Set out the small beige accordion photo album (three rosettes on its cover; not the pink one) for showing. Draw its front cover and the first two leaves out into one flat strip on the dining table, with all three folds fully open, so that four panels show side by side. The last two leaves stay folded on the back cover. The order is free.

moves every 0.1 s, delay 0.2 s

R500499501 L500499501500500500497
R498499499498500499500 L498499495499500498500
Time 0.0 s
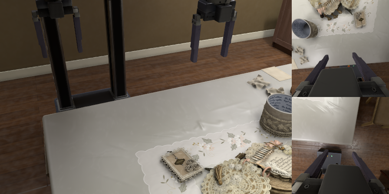C534 R445579425500600500407500464080e437516448 L542579418500600500407500464080e533516442

R496498497494501498500 L494498487497500495493
R494498495490502497500 L491498479495500492500
R493496493488502497500 L490496474493500490495
R491494492486503496500 L488495470492500488500
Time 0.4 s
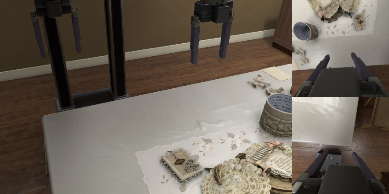C534 R444579424502600494406500465080e435516450 L541579414505600497407504464073e531516440

R490492491485503495500 L487493468492499488495
R489489492484503495500 L485490466491499487500
R488487491483503495500 L484487465490500486495
R487484492483503496500 L483485465491500486500
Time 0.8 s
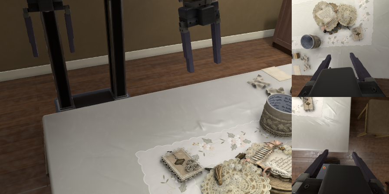C534 R441577420508596474405499469080e429516459 L536577401522597486409515462063e518516435

R486482493482503495500 L483484464491500486495
R486480494483503495500 L483482465491500486500
R486479495483503495500 L482480468491500486496
R487478497485503496500 L483479471491500487500
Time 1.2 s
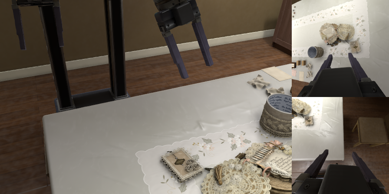C534 R435570416512586450404499474080e422516470 L529571386541587474413529459053e501516428

R487478498486503496500 L484480474492500488497
R488479499487503497500 L484481477493500490500
R489481500489502497500 L486483481494500491500
R493487500493501498500 L491487487496500494500
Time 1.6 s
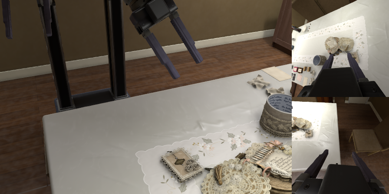C534 R429562415515572432402500478080e415516481 L521563373556575464420539455046e486516421

R497493501
hold
hold
hold
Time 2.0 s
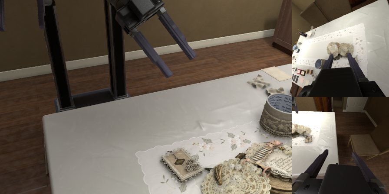C534 R427557415515566426402500480080e412516486 L518559368561569461423542453046e479516418

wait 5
R501502501e500504501 L501502501e500504501
R501506501e500508501 L500507501e500508501
R500512501e500514501 L500512501e499514501
R500517500e500518500 L500517501e499518500
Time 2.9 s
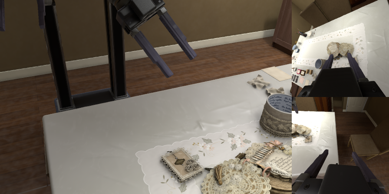C534 R427558415515566426402500480080e412516486 L518560369561569461422542453046e479516418

R500522500e500521499 L500521501e500521500
R500525501e500523498 L500525501e501523499
R500527501499500500500e501522498 L500527500e502522498
R500526501e501522498 L501526500e502522498
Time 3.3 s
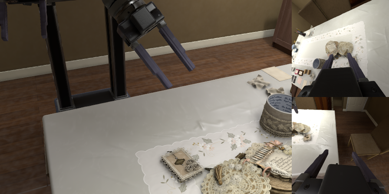C534 R427565415515566426402500480080e412524485 L518567369561569461422542453046e479524418

R501524500e500522499 L501524501e501522499
R501525501e500522499 L500525501e500522500
R500525501e500522499 L500524501e500522499
R500524501e500522499 L500524500e500522499
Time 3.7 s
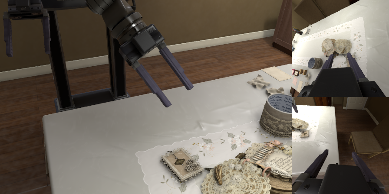C534 R427576415515567427402500480080e412534485 L518578369560570462422542454046e480534418

R500524500e500522499 L500523500e500522499
R500524500e500522499 L500524501e500522500
R500525501e500522499 L500525501e501522499
R500525501e500522499 L500524501e500522499
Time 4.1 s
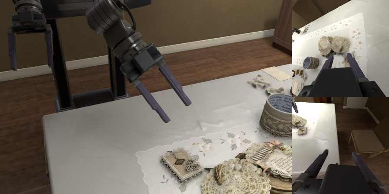C534 R427586415515567427402500480080e412544485 L518588369560570462422542454046e480544418

R500525501e500522499 L501525500e501522499
R500524500e500522500 L500524500e500522499
R501523500e500522500 L500523501e500522500
R501525501e500522499 L500524501e500522500
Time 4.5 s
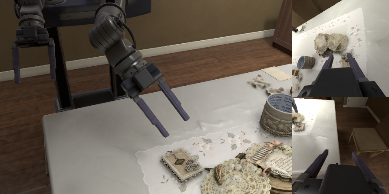C534 R427596415515567427402500480080e412554485 L518598369560570462422542454046e480554418

R500524501e500522500 L500524501e500522499
R500524501e500522499 L500524500e500522499
R500523500e500522500 L500523500e500522500
R500520500e500522501 L500519500e498522501
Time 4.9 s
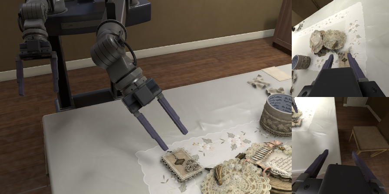C534 R427606415515567427402500480080e412564485 L518608369560570462422542454046e480564418

R500515501e499518502 L500514501e498518502
R500508501e500511502 L500508501e499511501
hold
hold
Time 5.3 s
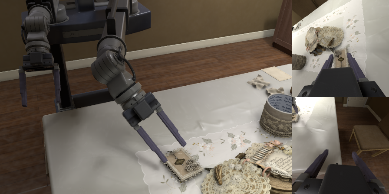C534 R427614415515566426402500480080e412573486 L518616369561569461422542453046e479573418

hold
L501501501501499501500
L501503502502497502500
L502505502503497502500
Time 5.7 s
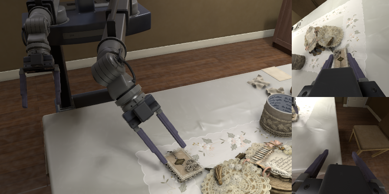C534 R427615415515565426402500480080e412574486 L518617369561569461423542453046e479574418

L502505502504497502500
L502505501504498502500
L501506501504498503500
L501506501505498503500
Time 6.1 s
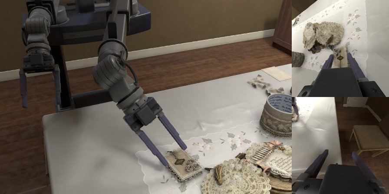C534 R427615415515565426402500480080e412574486 L519619369561573467423542452046e480574416

L501505501505497503500
L501505501504497503500
L501505501504497503500
L501504500504498502500
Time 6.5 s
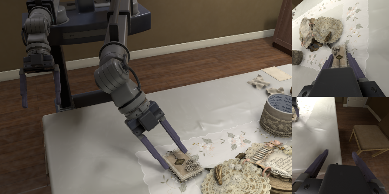C534 R427615415515565426402500480080e412574486 L519622370558577474423542452046e481574411

L500503500504498502500
L500503501503498502500
L501503501503498502500
L501503500503498502500
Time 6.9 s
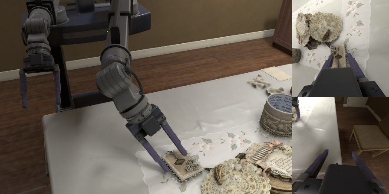C534 R427615415515565426402500480080e412574486 L519624370557580480423542452046e483574407

L500503500503499502500
L500499500499501499500
hold
hold
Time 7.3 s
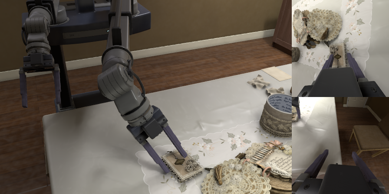C534 R427615415515565426402500480080e412574486 L519625370555582484423542452045e484574404

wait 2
L500499501500500500500
L502499500
L504499500
L506499501500501500500
L506499501
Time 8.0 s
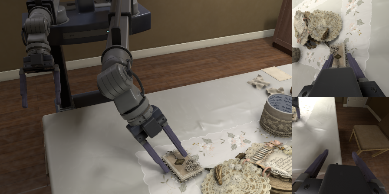C534 R427615415515565426402500480080e412574486 L519625370555581483423542452046e484574405

L505497502499501499500
L504495502497501498500
L502492501495503496500
L501488501492504495500
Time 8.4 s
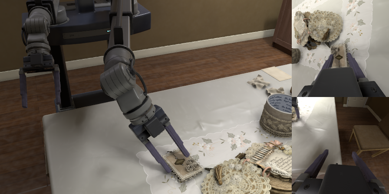C534 R427615415515565426402500480080e412574486 L521625370555581482423542453046e485574406

L501485502490505494497
L503484503490505494500
L504484504491505494500
L505487504493504495500
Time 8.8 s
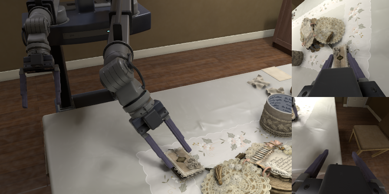C534 R427615415515565426402500480080e412574486 L521621370559575470423542452046e483574414

L506491504495503497497
L507494505
L508497506499501499497
L508498505
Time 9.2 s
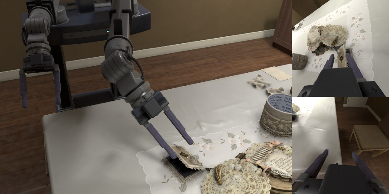C534 R427615415515565426402500480080e412574486 L523616372562567459423542452040e484574422

L506499504500500500497
L503499502
L501499501500500500497
hold
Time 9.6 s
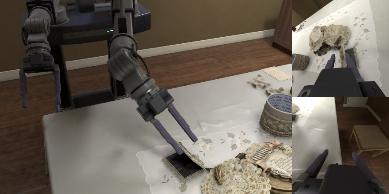C534 R427615415515565426402500480080e412574486 L526616374562566458423542453034e486574425

L500499501500500500497
hold
L500499500500499500497
hold
